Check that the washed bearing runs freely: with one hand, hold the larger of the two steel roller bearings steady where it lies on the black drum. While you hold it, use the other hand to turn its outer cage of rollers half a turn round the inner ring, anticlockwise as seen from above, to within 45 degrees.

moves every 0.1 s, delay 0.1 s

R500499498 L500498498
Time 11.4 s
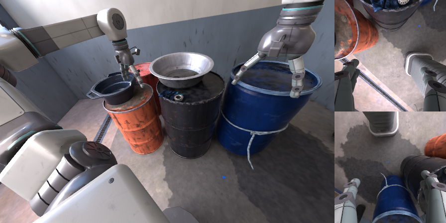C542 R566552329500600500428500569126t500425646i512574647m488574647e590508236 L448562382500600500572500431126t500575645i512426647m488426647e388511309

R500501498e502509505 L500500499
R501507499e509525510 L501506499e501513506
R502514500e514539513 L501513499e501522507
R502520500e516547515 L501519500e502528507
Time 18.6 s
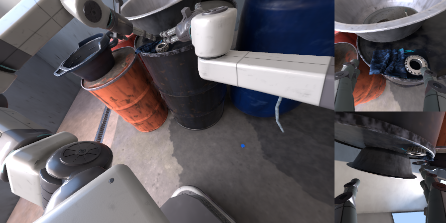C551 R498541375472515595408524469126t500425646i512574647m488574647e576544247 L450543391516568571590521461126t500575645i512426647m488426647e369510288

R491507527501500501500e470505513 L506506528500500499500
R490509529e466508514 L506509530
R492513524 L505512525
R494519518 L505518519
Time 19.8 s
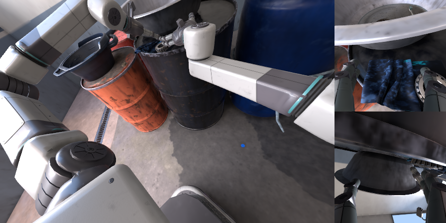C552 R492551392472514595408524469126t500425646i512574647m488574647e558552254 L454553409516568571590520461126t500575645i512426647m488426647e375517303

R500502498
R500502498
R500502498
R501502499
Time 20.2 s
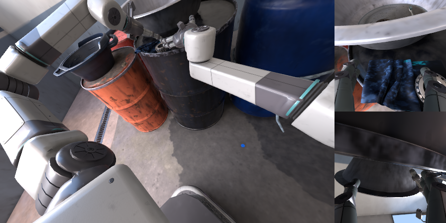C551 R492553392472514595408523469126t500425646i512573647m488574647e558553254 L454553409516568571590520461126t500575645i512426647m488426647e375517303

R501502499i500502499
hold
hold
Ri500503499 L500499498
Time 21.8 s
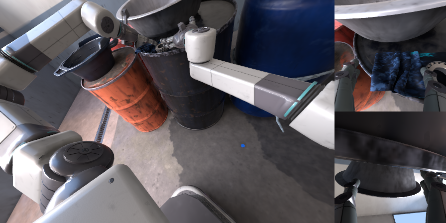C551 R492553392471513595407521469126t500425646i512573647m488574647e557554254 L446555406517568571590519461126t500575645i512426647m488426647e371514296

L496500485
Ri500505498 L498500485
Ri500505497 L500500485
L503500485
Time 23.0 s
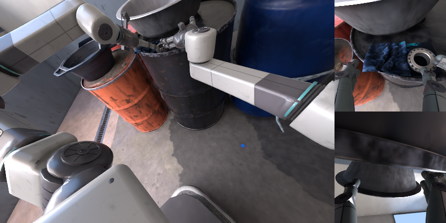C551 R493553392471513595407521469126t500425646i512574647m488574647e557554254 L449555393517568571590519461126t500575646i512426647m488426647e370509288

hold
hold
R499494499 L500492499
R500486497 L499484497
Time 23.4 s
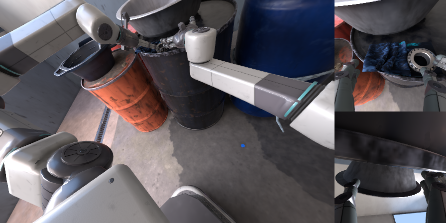C551 R493553392471514595407521469126t500425646i512574646m488574647e557554254 L449555393517568571590519461126t500575646i512426647m488426647e370509288

R506476487i500502499 L494475488
R514470476i500497501 L488470476
R519475468501500499500i500496502 L484474467t500501500
R520484465 L482483464
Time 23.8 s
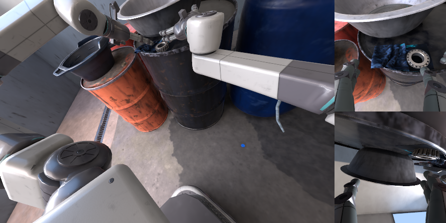C551 R496543385472514595408524469126t500425645i512577645m488574647e565547252 L446544386516568572590520461126t500575646i512426647m488426647e368507281

R522489464i500498501 L480489463
R520491466 L481491465e485519471
R512494478 L488494478e489520489
L496498493
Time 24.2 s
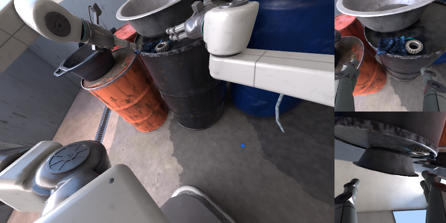C551 R505539371472513595408524469126t500425645i512574647m488574647e582545244 L438540371517568572590520460126t500576646i512426647m488426647e362511264

hold
R501499500
hold
hold
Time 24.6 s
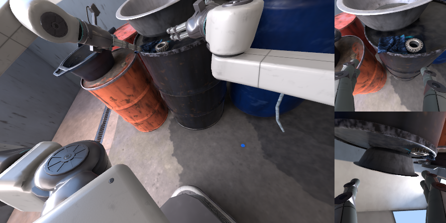C551 R506539371472514595408524469126t500425645i512574647m488574647e584544243 L437540371516568571590520461126t500576646i512426647m488426647e361513263

R499498498
L500498499
R500498498
L500498498
hold
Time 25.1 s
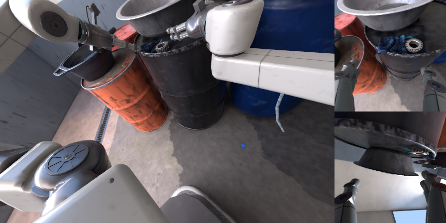C551 R505539370472514595408524469126t500425645i512574647m488574647e584544243 L437540371516568571590520461126t500576646i512426647m488426647e361513263

hold
hold
hold
hold
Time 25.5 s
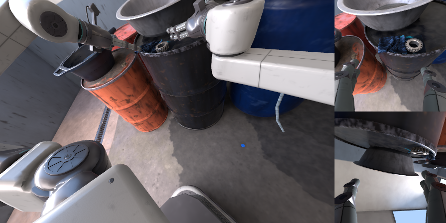C551 R506538370472514595408524469126t500425645i512574647m488574647e584544243 L437540370516568571590520461126t500576646i512426647m488426647e361513263

hold
hold
hold
hold
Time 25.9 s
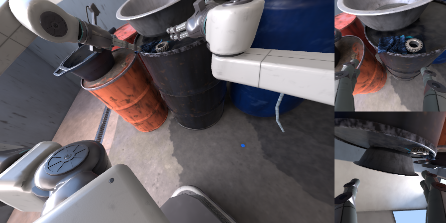C551 R505539370472514595408524469126t500425645i512574647m488574647e584544243 L437540370516568571590520461126t500576646i512426647m488426647e361513263

done
